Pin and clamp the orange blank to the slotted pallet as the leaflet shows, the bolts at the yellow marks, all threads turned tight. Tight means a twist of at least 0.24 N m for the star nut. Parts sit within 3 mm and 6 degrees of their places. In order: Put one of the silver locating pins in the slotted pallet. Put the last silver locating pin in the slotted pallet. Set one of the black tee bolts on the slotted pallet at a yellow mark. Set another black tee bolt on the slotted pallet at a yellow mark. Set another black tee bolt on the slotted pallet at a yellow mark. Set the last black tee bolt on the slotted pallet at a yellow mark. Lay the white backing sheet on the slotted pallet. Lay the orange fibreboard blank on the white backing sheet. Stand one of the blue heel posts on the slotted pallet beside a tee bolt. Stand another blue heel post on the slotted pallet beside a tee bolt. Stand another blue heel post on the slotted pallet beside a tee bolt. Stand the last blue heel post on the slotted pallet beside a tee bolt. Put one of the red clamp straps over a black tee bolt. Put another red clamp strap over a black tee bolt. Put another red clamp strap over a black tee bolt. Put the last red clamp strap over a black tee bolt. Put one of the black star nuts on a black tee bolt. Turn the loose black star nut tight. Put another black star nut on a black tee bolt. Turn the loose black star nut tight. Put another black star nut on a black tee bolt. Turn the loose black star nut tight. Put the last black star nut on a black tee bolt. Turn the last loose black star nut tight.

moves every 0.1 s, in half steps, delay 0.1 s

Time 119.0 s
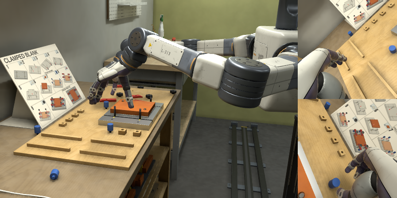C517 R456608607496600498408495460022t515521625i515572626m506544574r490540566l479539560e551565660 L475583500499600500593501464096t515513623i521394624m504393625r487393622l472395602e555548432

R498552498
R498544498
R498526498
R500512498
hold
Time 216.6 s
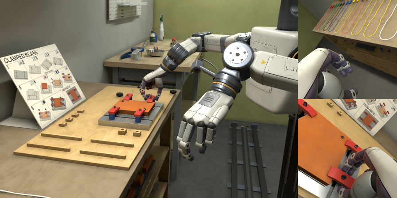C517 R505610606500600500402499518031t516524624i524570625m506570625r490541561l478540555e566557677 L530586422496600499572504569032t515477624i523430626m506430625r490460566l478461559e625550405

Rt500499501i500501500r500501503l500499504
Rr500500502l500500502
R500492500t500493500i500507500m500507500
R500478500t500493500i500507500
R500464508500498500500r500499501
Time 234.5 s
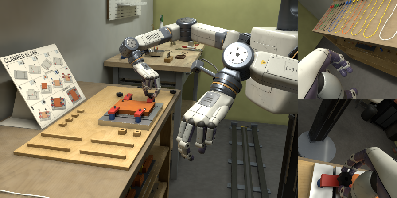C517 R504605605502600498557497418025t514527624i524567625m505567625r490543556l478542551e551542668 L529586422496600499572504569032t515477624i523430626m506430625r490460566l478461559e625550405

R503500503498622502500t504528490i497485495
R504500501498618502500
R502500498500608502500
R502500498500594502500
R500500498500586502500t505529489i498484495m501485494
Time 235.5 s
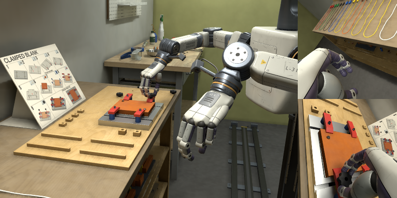C517 R505605605498600498415497448025t514527624i524566625m507567625r490543556l478542551e579551682 L530586422496600499572504569032t515477624i523430626m506430625r490460566l478461559e625550405

R498500498502590500500i497485495m499486495
R498500498502598500500
R498500498500608500500
R499500496502598500500t505528490
R498500498502570500500t505527491i498486496m500487495
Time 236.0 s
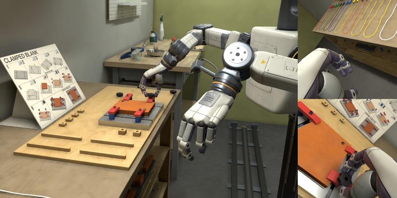C517 R505605605497600500404497529025t514527624i524567625m506567625r490543556l478542551e559546673 L530586422496600499572504569032t515477624i523430626m506430625r490460566l478461559e625550405

R500500500502538500500t502513497i499493498m500493498
R500500500502516498500t500499500i500501500m500501500
R500500500t500498500i500502500m500502500
Rt500496500i500505500m500504500
R500500500500500500500t501493500i500507500m500507500r500498502l500499502
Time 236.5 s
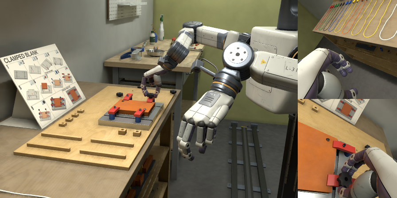C517 R505605604497600502414496551030t514524624i524569625m506569625r490543556l478542551e553545669 L530586422496600499572504569032t515477624i523430626m506430625r490460566l478461559e625550405

Rr500499504
Rt501497500i500502500m500502500r501497505l501498506
Rr500499506l501499503
R500502500500472500500t500501500r500500504l501498504
R502502502500428500500t500501500r500500504l501499503
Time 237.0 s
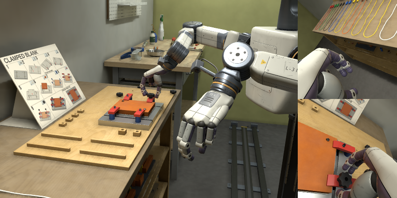C517 R504605604497600502413496550040t515519624i524574625m506574625r490540562l478540556e554545670 L530586422496600499572504569032t515477624i523430626m506430625r490460566l478461559e625550405

R503500505500400500500r500500502
R503498505500394500500r500500502
R501498504498400500500l500500501
R498500502498408502500r500500501l500500501
R498498502498414502500
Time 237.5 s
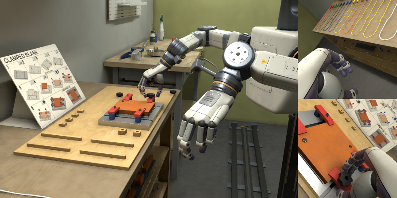C517 R505606605498600500404498471039t515519624i524574625m506574625r490540565l479539559e577551682 L530586422496600499572504569032t515477624i523430626m506430625r490460566l478461559e625550405

R498498502498416502500
R498498502498418502500
R496498501498420502500
R496500501498418500500
R498500502500412500500
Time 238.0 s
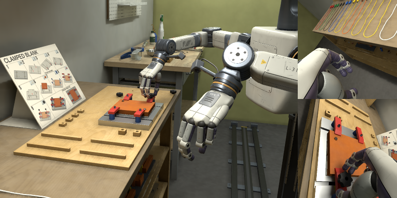C517 R505605605498600497448497415039t515519624i524574625m506574625r490540566l479539559e576551681 L530586422496600499572504569032t515477624i523430626m506430625r490460566l478461559e625550405

R498500500500406500500e436482473 Le500502500
R498500500498398500500
R496498499498390500500e409480451
R498500498500384500500e444490467 Le502496500
R497500497502382500500e405480431
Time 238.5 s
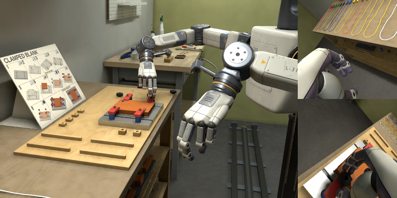C517 R504605605501600496532496405039t515519624i524574625m506574625r490540566l479539559e557547672 L530586422496600499572504569032t515477624i523430626m506430625r490460566l478461559e625550405

R498502498502384498500
R497500497502384498500
R500500498502384498500e432492429
R500500498502382500500
R500500498502382500500e454484440
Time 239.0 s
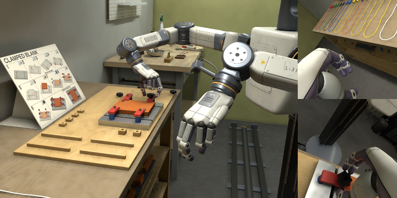C517 R504605605503600498597496478039t515519624i524574625m506574625r490540566l479539559e537544655 L529586422496600499572504569032t515477624i523430626m506430625r490460566l478461559e625550405

R500502498504384501500e465470447
R500500498504382501500e475462455
R500500498504390501500e485460466
R500500500502418500500e494466480
R500500502502450500500t500507500i500493500m500493500
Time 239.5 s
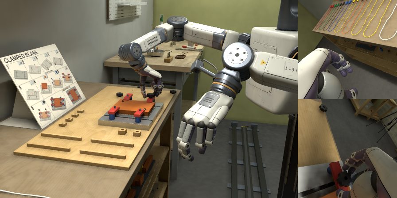C517 R504605604503600502573496568039t515519624i524574625m506574625r490540566l479539559e532536645 L530586422496600499572504569032t515477624i523430626m506430625r490460566l478461559e625550405

R500500502500478502500t500505500i499497500m500498500
Rt501519496i499491498m500491497r500500498l500501498
R500500500500500500500t500504500i500494500m500495500r500500501l501500500
Rt500499500i500499500m501500500r500500501l500500501
Rt501515496i499492498m500493498r500500499l501500500
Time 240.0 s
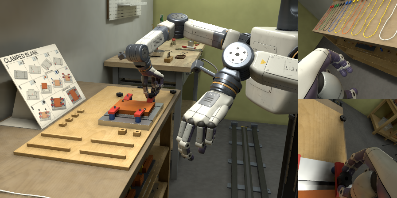C517 R504605604502600503562497579028t515526624i524568626m506569625r490540565l479539559e532535645 L530586422496600499572504569032t515477624i523430626m506430625r490460566l478461559e625550405

Rt503533488i498486495m499486494r500500497l500500497
Rt505541481i497480493m499481492l501500497
Rt505539482m499481492r500500497l501500497
Rt505539482i497478493m500479491r500500497l501501498
Ri497478492l500500498
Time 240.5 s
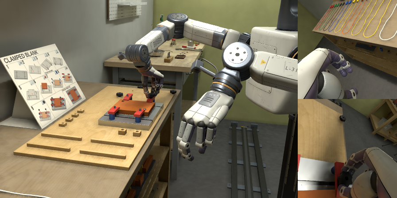C517 R504605604502600503562496579024t515529624i524568625m505568625r490540562l479539556e532535645 L530586422496600499572504569032t515477624i523430626m506430625r490460566l478461559e625550405

R500500500r500500497l500500498
Rt505537483i496480493m499481492l500500498
Rt505534485i497482494m499483493r500501497l500501498
R500500500500528500500t505532487i497483495l500501498
R500500500500572500500m499484494r500501498e503506507
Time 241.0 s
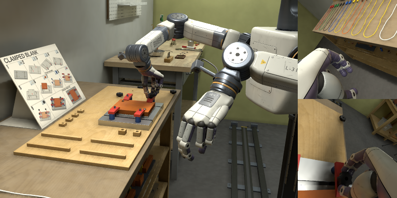C517 R504605604502600503563496578025t515528624i525567625m507568625r490540558l479540553e532536645 L530586422496600499572504569032t515477624i523430626m506430625r490460566l478461559e625550405

R498500502500604500500t504531488r500501498l500501499
R497500503500614500500i497483495l500501499e516512528
R499500504500616500500t504530488m500485494r499501499
R499500504500616500500e537512554
R500500502500616500500t504529489i497484495r499502499
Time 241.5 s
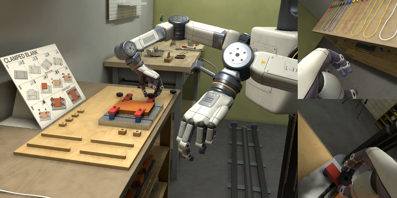C517 R504605605504600500600496498025t515528624i524568626m506568625r490542556l478541551e537539653 L530586422496600499572504569032t515477624i523430626m506430625r490460566l478461559e625550405

R502500502500614502500e562510571
R502500502498616502500t504528490
R502500502498616502500m499486495
R502500502500616502500e594516575
R502502502500616502500
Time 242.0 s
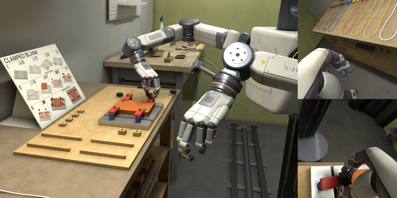C517 R504605605502600498551497414025t516528624i524568625m506568625r489543556l478542551e555543671 L530586422496600499572504569032t515477624i523430626m506430625r490460566l478461559e625550405

R502502500500610502500
R504500501500604502500
R502502498500598502500t503530489m500486495
R502502498500590502500
R502502498500584502500
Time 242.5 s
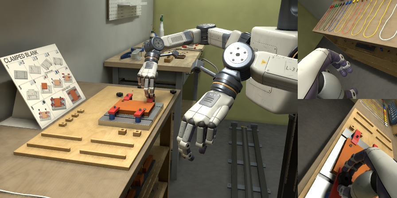C517 R504606605500600497462497408025t516528624i524568625m506567625r489543556l478542551e575549681 L530586422496600499572504569032t515477624i523430626m506430625r490460566l478461559e625550405

R502502498500580502500
R500502498500580500500
R500502498500580500500
R500502498500582500500
R500500498500588500500
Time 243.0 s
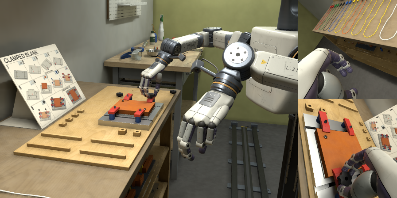C517 R505606605498600498411497454025t516528624i524568625m506568625r489543556l478542551e578551682 L530586422496600499572504569032t515477624i523430626m506430625r490460566l478461559e625550405

R498500498500594500500t503529489
R497502497502602500500
R498500498502606500500
R498500498502584500500
R498500500502554500500t502522493i498488497m500489496
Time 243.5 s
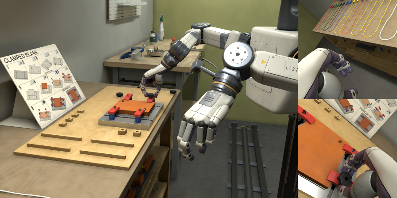C517 R505605604497600500407497536025t515528624i524568625m506568625r489543556l478542551e557545672 L530586422496600499572504569032t515477624i523430626m506430625r490460566l478461559e625550405

R500500502502526498500t501508498i499496499m500496499
Rt500499500i500501500m500501500
Rt500497500i500503500m500503500
R500500500500500500500t500496500i500505500m500505500
Rt500493500i500507500m500507500r500498504l500499502
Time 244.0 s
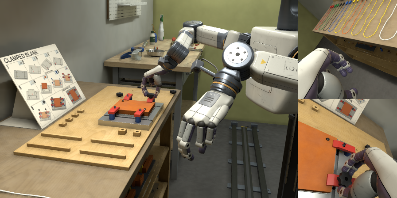C517 R505605605497600502414497551030t515525624i524570626m506570625r489543556l478542551e553544669 L530586422496600499572504569032t515477624i523430626m506430625r490460566l478461559e625550405

Ri500504500m500504500r500499503l501498505
Rt500497500i500501500m501501500r500498507l500499504
R500502500500492500500r500500504
R500502500500454500500r500499503l500500502
R502502502500412498500r500500502
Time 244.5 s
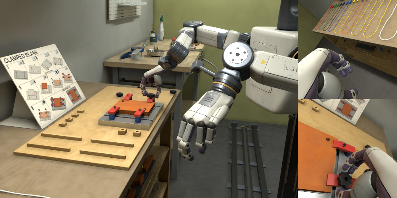C517 R505606604497600502412496547040t515519624i524574626m506574625r490541562l478540555e556545672 L529586422496600499572504569032t515477624i523430626m506430625r490460566l478461559e625550405

R501498504500394500500r500500502
R501496504500398502500r500500502l501500502
R500498502498406502500r500500502
R498500500498412502500
R498500502498416502500r500499501l500500501
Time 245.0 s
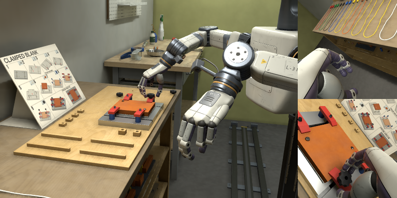C517 R505606605498600500406498465040t515519624i524574626m507574625r490541565l479540558e578551682 L530586422496600499572504569032t515477624i523430626m506430625r490460566l478461559e625550405

R498498502498418502500
R498498502498418502500
R496498501498418500500l501499501
R496500501498416500500
R498500500500408500500
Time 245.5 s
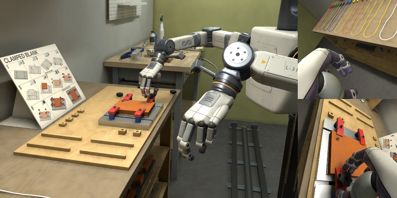C517 R505606605499600497453497412040t515519624i524574626m507574625r490540566l479539559e575550681 L530586422496600499572504569032t515477624i523430626m506430625r490460566l478461559e625550405

R498500500500402500500
R498500500500392500500e412468455 Le500502500
R498500498500382500500
R497498497500374500500e392468426
R498502498500374498500
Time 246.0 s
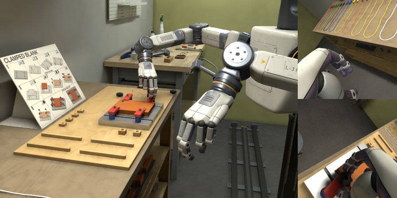C517 R504606605501600497542497409040t515519624i524574626m507574625r490540566l479539560e553545670 L530586422496600499572504569032t515477624i523430626m506430625r490460566l478461559e625550405

R498500498500374498500
R498500498502372500500e422484419
R500500498502372500500 Le502496502
R500500498504372501500
R500500498504374501500
